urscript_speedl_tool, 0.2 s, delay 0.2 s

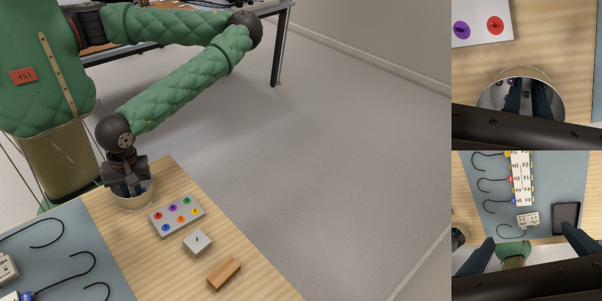R -448 354 226, 0 100 0, -70 0 -71, 110. L -234 643 507, 3 100 -9, -96 0 -26, 17. Camera 1461, 1 68 74, 100 -2 0

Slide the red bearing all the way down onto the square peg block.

speedl(in_tool([0.000, 0.000, 0.000, 0.00, 0.00, 0.00]), a=5) # right
rq_move(0) # right
speedl(in_tool([0.009, -0.001, 0.002, 0.00, 0.00, 0.00]), a=5) # left
rq_move(216) # left
